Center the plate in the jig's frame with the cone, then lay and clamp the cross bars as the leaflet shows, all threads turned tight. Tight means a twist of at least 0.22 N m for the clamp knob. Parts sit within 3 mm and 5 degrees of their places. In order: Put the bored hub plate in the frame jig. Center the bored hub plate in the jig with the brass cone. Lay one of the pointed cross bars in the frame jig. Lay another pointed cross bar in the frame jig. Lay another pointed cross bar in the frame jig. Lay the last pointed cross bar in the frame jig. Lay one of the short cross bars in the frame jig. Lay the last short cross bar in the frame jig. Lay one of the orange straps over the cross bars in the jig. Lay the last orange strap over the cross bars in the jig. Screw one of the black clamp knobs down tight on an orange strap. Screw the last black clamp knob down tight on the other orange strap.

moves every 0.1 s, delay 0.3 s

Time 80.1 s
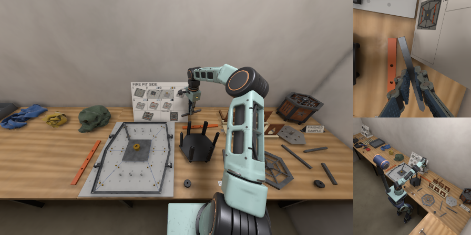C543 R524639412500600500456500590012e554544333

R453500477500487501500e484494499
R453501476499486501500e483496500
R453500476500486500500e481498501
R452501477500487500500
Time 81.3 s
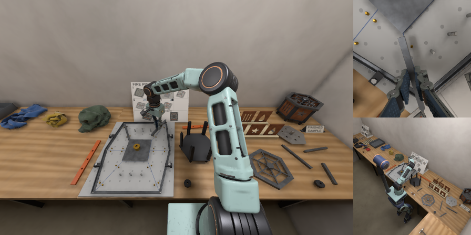C543 R470649384500600500413500549012e532542334

hold
hold
hold
hold
hold
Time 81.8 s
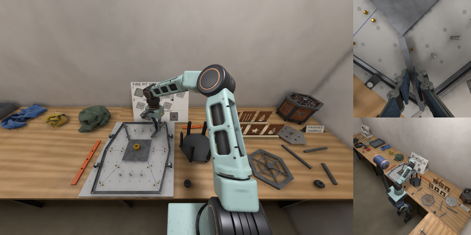C543 R469651384499600499412500547012e532543334

R500503500501500500500
R499508500501501500500
R499510500e502506504
R499509500e502506504
R500506498
R499503497
R499502498
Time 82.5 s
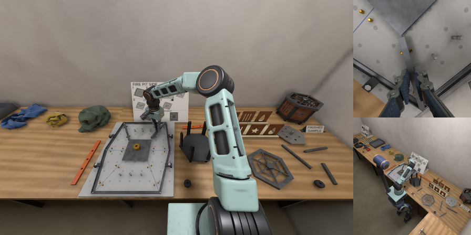C543 R469653384500600500412500548012e532545335

R500503500
R500504500
R500504500
hold
